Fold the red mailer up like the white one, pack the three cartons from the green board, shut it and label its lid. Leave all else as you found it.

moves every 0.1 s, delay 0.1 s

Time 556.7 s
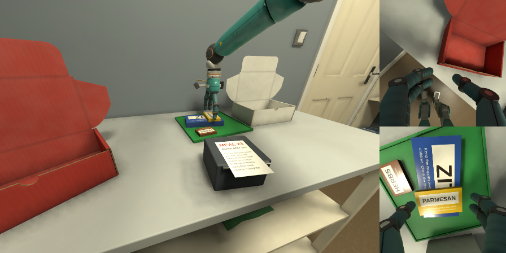C525 R525546392500600500487500599106t500438646i512561647m488561647e565458336 L418525259484590542558474577036t500527645i512474646m488474646e405429179 E454525

R497486490500514500500m500496500e505485497
R495494487500517500500t500499500i500501500m500500499e503488497
R495498487500518500500t500502500i500498500m500498500e503490497
R495498487500518500500t500501500
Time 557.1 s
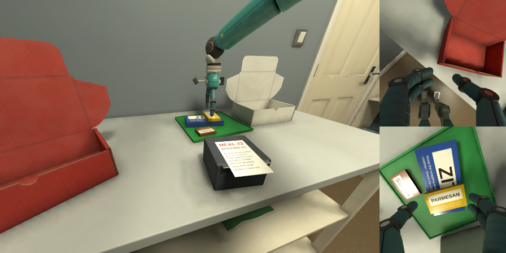C525 R524541387500600500510500599099t500441646i512558647m488557647e568451334 L418525259484590542558474577036t500527645i512474646m488474646e405429179 E454525

R495500486499518500500i500498500m500497500
R495498487500519501500t500505500i500496500m500494500
R495498487500519500500t500501500i500499500m500499500
R495499486500518500500t500505500i500497500m500497500
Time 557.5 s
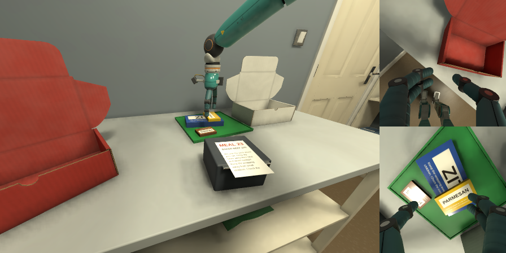C525 R522541381500600500538500593092t500445646i512555647m488553647e569448334 L418526259484590542558474577036t500527645i512474646m488474646e405429179 E454525

R495499486500518500500t500498500i500501500m500503500e507500499
R496498487500519501500m500502500e507499499
R496498487500519500500
R494498487500518500500
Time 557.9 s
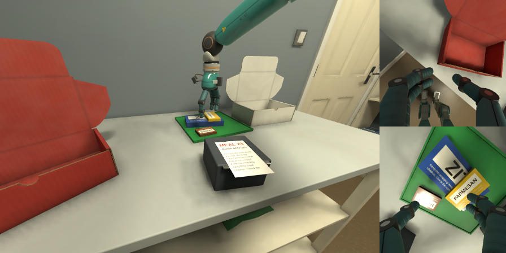C525 R520540376500600500562500579094t500444646i512555647m488555647e571447333 L418526259484590542558474577036t500527645i512474646m488474646e405429179 E454525

R495500486499518500500
R495502487499518501500
R496505487500518501500
R496507487500519500500e503503500
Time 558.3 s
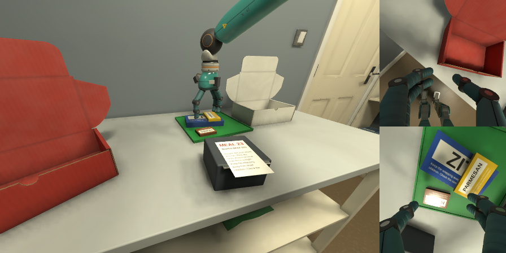C525 R518540370500600500581500559094t500444646i512555647m488555647e572445332 L418525259484590542558474577036t500527645i512474646m488474646e405429179 E454525

R495507487500519500500
R495507487500517500500
R497505491500510500500
R499501498500504500500
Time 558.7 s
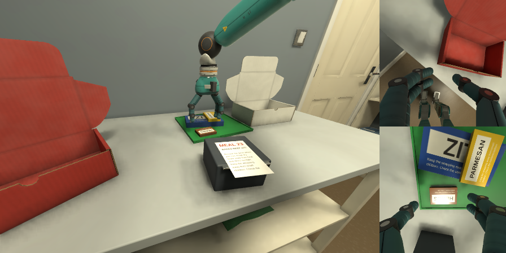C525 R516544364500600500593500537094t500444646i512555647m488555647e572447333 L418526259484590542558474577036t500527645i512474646m488474646e405429179 E454525

hold
R500500500
R500502500
R502509501
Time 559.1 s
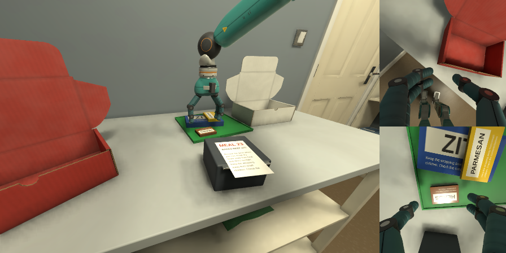C525 R516544364500600500594500535094t500444646i512555647m488555647e572447333 L418526259484590542558474577036t500527645i512474646m488474646e405429179 E454525

R503516501
R504520501
R503520502
R502516501
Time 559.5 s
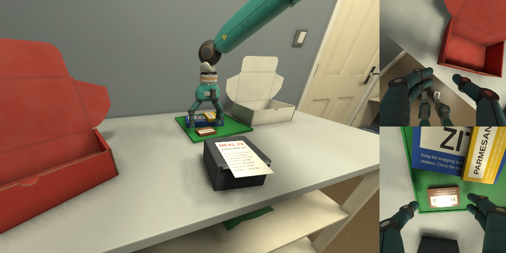C525 R517551365500600500594500535094t500444646i512555647m488555647e570450334 L418526259484590542558474577036t500527645i512474646m488474646e405429179 E454525

R501511500
R500509500
R500508500
R500505500
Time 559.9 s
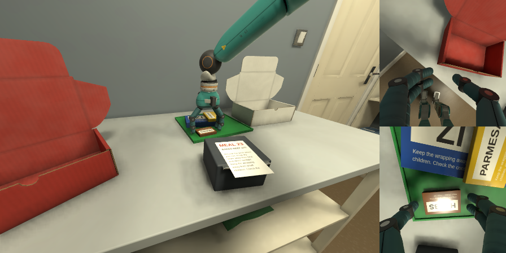C525 R517556365500600500594500535094t500444646i512555647m488555647e569452335 L418526259484590542558474577036t500527645i512474646m488474646e405429179 E454525

hold
hold
Rt500506500i500496500m500495500
hold
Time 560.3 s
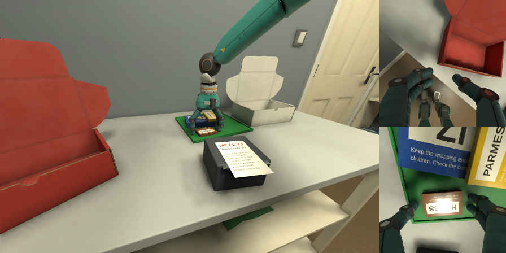C525 R517556365500600500594500535094t500444646i512555647m488555647e569452335 L418526259484590542558474577036t500527645i512474646m488474646e405429179 E454525

Rm500495500
Ri500496500m500495500
Ri500495500m500495500
Rt500496500m500494500
Ri500495500m500494500
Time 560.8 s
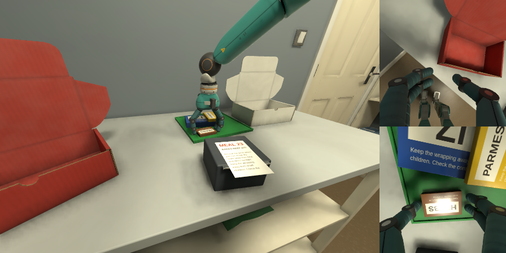C525 R517556365500600500594499535084t500449646i512551647m488549646e569452335 L418526259484590542558474577036t500527645i512474646m488474646e405429179 E454525

Ri500495500m500494500
Ri500495500m500494500
Ri500495500m500495500
Ri500495500m500495500
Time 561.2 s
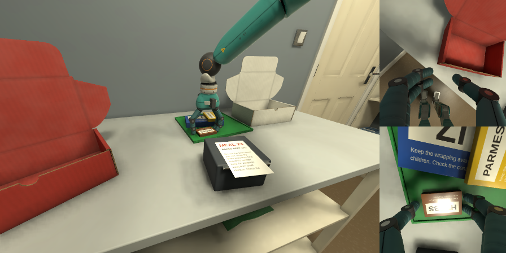C525 R517556365500600500594500535082t500445646i512546647m488543646e569452335 L418526259484590542558474577036t500527645i512474646m488474646e405429179 E454525

Ri500495500m500495500
Ri500495500m500495500
Ri500495500m500495500
Ri500495500m500495500
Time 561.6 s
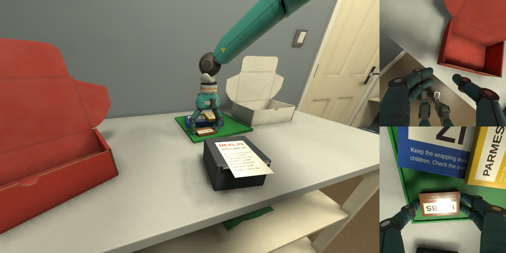C525 R517556365500600500594500535078t500445646i512542646m488539646e569452335 L418526259484590542558474577036t500527645i512474646m488474646e405429179 E454525

Ri500495500m500495500
Ri500495500m500495500
Ri500495500m500495500
Ri500495500m500500501
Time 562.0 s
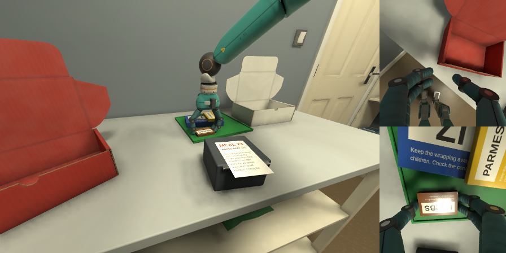C525 R517556365500600500594500535074t500445646i512537646m488536646e569452335 L418526259484590542558474577036t500527645i512474646m488474646e405429179 E454525

Ri500495500m500501500
Ri500495500
Rt500509500i500499500m500497500
Rt500513500i500497499m500494499
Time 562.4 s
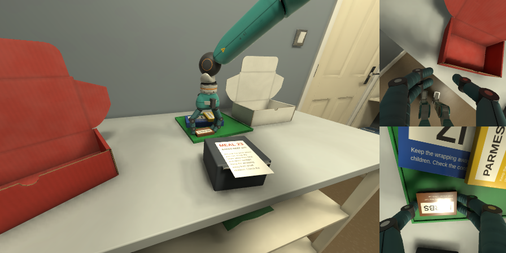C525 R517556365500600500594500535073t500444645i512534647m488535646e569452335 L418526259484590542558474577036t500527645i512474646m488474646e405429179 E454525

Rt500515500i500494499m500492499
Ri500492499
Rt500511500i500491499m500491499
Rt500510500
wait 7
R500497500
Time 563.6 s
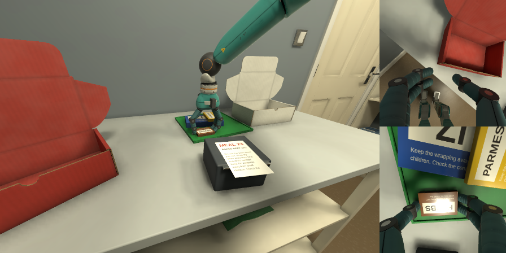C525 R517556365500600500594500535068t500449645i512535646m488535646e569452335 L418526259484590542558474577036t500527645i512474646m488474646e405429179 E454525

R500492500500498500500
R500483500500492500500
R500476501500486500500
R498477504500483500500
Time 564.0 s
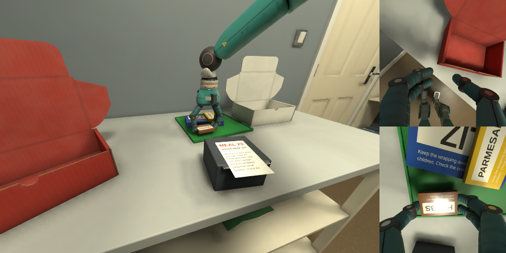C525 R517550365500600500589500545068t500449645i512535646m488535646e572450333 L418526259484590542558474577036t500527645i512474646m488474646e405429179 E454525

R497484507500482500500
R496492511500481500500
R495496513500481500500
R494499515500481500500e488503503
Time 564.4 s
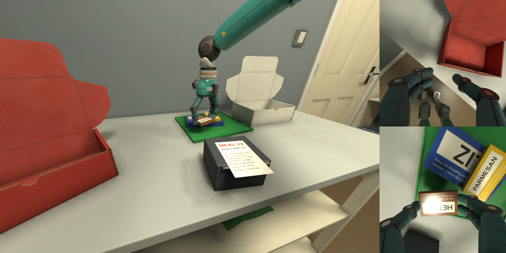C525 R516545369500600500573500568068t500449645i512535646m488535646e571450334 L418526259484590542558474577036t500527645i512474646m488474646e405429179 E454525

R494500515500481500500
R494500515500481499500
R495500515500481499500
R495500515500481500500
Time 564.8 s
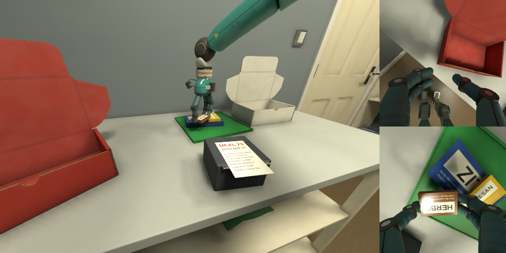C525 R513545376500600500551500586068t500449645i512535646m488535646e566452335 L418526259484590542558474577036t500527645i512474646m488474646e405429179 E454525

R494500516501481500500
R494500515501481500500
R494499515500481500500
R495500515500481500500
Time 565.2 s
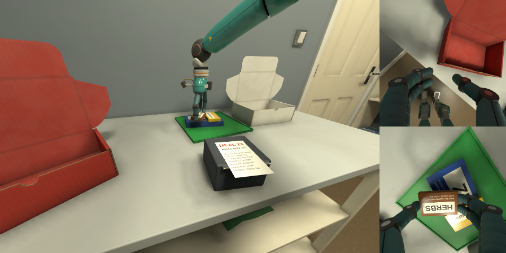C525 R510545382500600500524500597068t500449645i512535647m488535646e561456336 L418526259484590542558474577036t500527645i512474646m488474646e405429179 E454525

R495500515500481500500
R494500515501481500500
R495501515501482499500
R496506512500486499500
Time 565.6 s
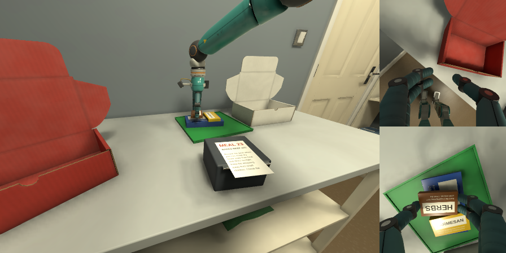C525 R508545389500600500496500600068t500449645i512535646m488535646e556460337 L418526259484590542558474577036t500527645i512474646m488474646e405429179 E454525

R497512507500491500500
R498513503500495500500
R500509501
R500505500
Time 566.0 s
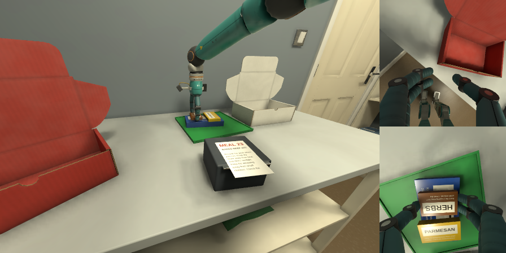C525 R507549391500600500487500599068t500449645i512535646m488535646e552465337 L418526259484590542558474577036t500527645i512474646m488474646e405429179 E454525

hold
hold
hold
Rt500506500i500495499m500495499
Rt500501500i500499500m500499500
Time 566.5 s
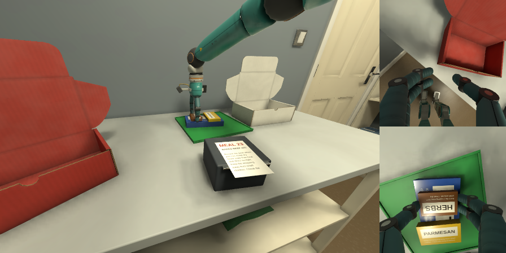C525 R507550391500600500487500599068t500449645i512535646m488535646e552465337 L418526259484590542558474577036t500527645i512474646m488474646e405429179 E454525

Rt500499500i500501500m500501500
Rt500498500i500503500m500503500
Rt500497500i500504500m500504500
Rt500494500i500511500m500511500
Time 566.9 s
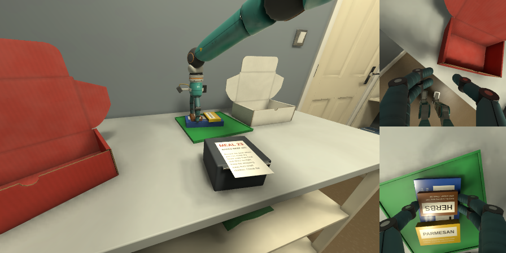C525 R507550391500600500487500599073t500446645i512537646m488537646e552465337 L418526259484590542558474577036t500527645i512474646m488474646e405429179 E454525

Rt500486500i500521500m500521500
Rt500484500i500526500m500526500
Ri500521500m500521500
Rt500496500
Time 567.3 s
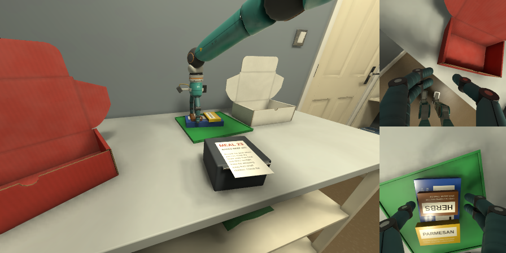C525 R507550391500600500487500599109t500432645i512559647m488559647e552465337 L418526259484590542558474577036t500527645i512474646m488474646e405429179 E454525

Rt500502500
hold
Rt500502500
hold
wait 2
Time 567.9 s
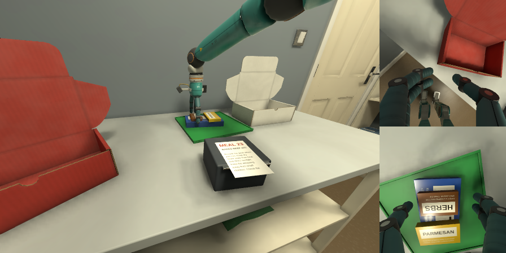C525 R507550391500600500487500599116t500433645i512566647m488566647e552465337 L418526259484590542558474577036t500527645i512474646m488474646e405429179 E454525

R500500499
R501500498
R501500498
R501500498
R501500498
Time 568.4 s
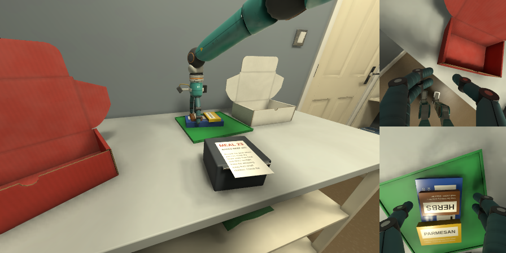C525 R507550390500600500487500599116t500433645i512566647m488566647e553464337 L418526259484590542558474577036t500527645i512474646m488474646e405429179 E454525

R500499498
R500499498
R501500498
R502500499
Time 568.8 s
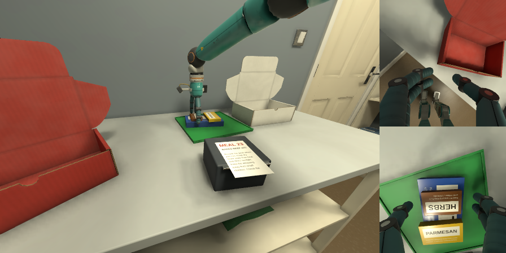C525 R508550389500600500487500599116t500433645i512566647m488566647e554464337 L418526259484590542558474577036t500527645i512474646m488474646e405429179 E454525

R504500499
R508501500
R512503501
R515503502
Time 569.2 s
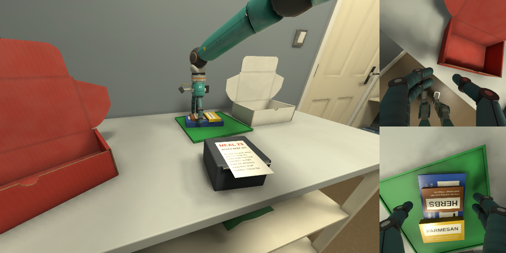C525 R511550389500600500487500599116t500433645i512566647m488566647e557463337 L418526259484590542558474577036t500527645i512474646m488474646e405429179 E454525

R516503502e510496500
R512502501e507496500
R506501500
hold
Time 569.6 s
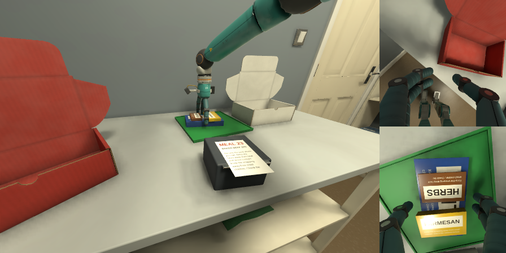C525 R516551390500600500487500599116t500433645i512566647m488566647e560462337 L418525259484590542558474577036t500527645i512474646m488474646e405429178 E454525

R501501500
hold
R501500500
R501500500
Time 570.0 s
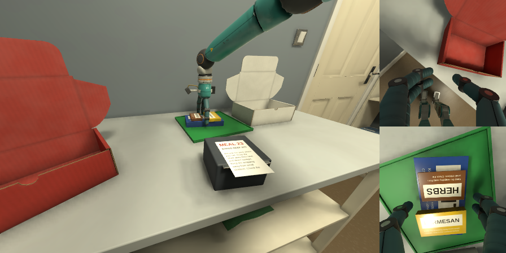C525 R516551389500600500487500599116t500433645i512566647m488566647e560462337 L418525259484590542558474577036t500527645i512474646m488474646e405429179 E454525

hold
R501502500
R501504500
R501507500
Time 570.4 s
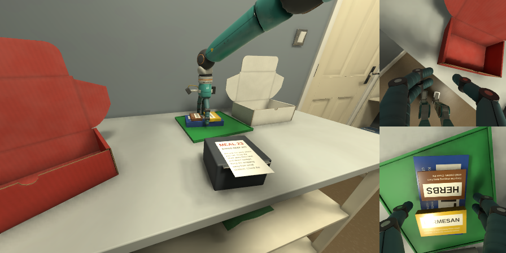C525 R517552390500600500487500599116t500433645i512566647m488566647e560462337 L418525259484590542558474577036t500527645i512474646m488474646e405429179 E454525

R501510500
R501509500
hold
hold
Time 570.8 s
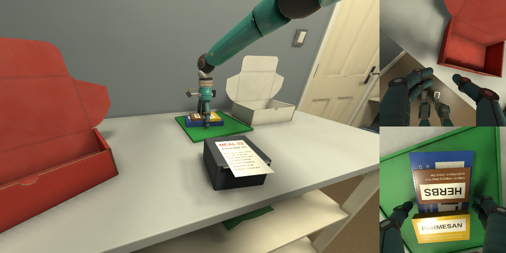C525 R517555389500600500487500599116t500433645i512566647m488566647e560464337 L418525259484590542558474577036t500527645i512474646m488474646e405429179 E454525

R500500500
hold
Rt500505500i500496500m500496500
hold
Ri500496500m500496500
Rt500503500i500496500m500496500
Ri500496500m500496500
Rt500502500i500496500m500496500
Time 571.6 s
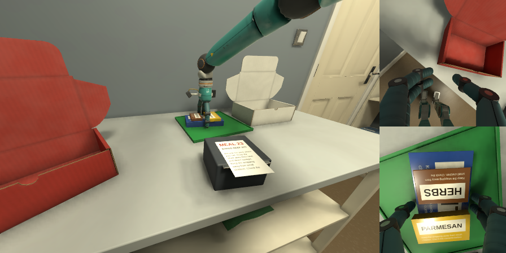C525 R517555390500600500487500599106t500438645i512561647m488561647e560464337 L418525259484590542558474577036t500527645i512474646m488474646e405429179 E454525

Rt500502500i500496500m500496500
Rt500503500i500496500m500496500
Rt500503500i500496500m500496500
Rt500503500i500496500m500496500
Rt500503500i500496500m500496500
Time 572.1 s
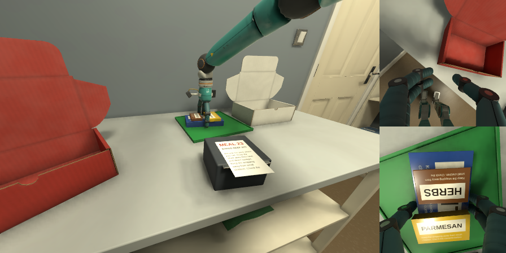C525 R517555390500600500487500599094t500443646i512554647m488554647e560464337 L418525259484590542558474577036t500527645i512474646m488474646e405429179 E454525

Rt500503500i500496500m500496500
Rt500504500i500496500m500496500
Rt500504500i500501500m500496500
Rt500504500i500501500m500495500
Rt500500501i500499500m500499500
